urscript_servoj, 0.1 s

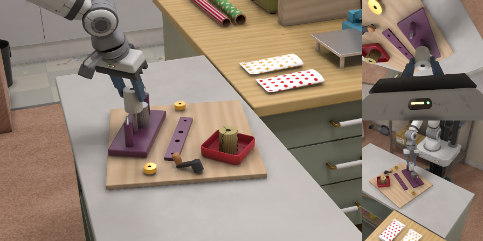R joints -4 9 114 19 40 -49, 553 82 135, 28 23 -93, -65 76 -1, 40. Torso joints 416. Camera 299 -1129 708, 26 85 -47, 95 -31 -4
servoj([-0.0699, 0.1595, 1.9946, 0.3349, 0.7041, -0.8586])
rq_move(161)
set_torso([0.416])

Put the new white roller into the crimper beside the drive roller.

servoj([-0.0712, 0.1810, 2.0172, 0.3525, 0.6616, -0.8794])
rq_move(180)
